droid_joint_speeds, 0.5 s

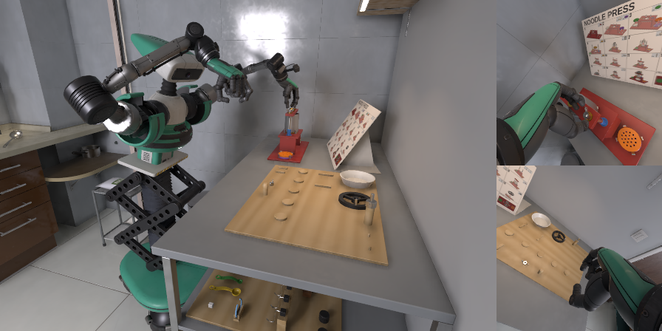R joints 151 66 -95 114 -86 91 -132, 471 -235 328, 6 0 -100, 100 1 6, 17, tips 17 24 106, 17 70 108, 6 43 74, -10 40 66, -21 39 59. L joints 149 52 -115 98 81 -106 97, 546 324 255, 1 -1 -100, -45 -89 0, 28, tips 15 -25 124, 24 -68 126, 6 -68 125, -10 -40 66, -21 -39 59. Torso joints 161. Base. Camera 781 -1035 447, -29 89 -35, 95 31 0

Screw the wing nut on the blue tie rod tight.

[0.01, -0.01, 0.00, -0.01, 0.00, 0.01, 0.00, 0.82, 0.000, 0.000, 0.000, 0.000, 0.000, 0.000, 0.000, 0.000, 0.000, 0.000, 0.000, 0.000, 0.000, 0.000, 0.000, 0.15, -0.72, -0.75, -0.79, 0.90, -0.25, 1.07, 0.71, 0.000, 0.000, 0.000, 0.000, 0.000, 0.000, 0.000, 0.000, 0.000, 0.000, 0.000, 0.000, 0.000, 0.000, 0.000, -0.002, 0.000, 0.000, 0.000]
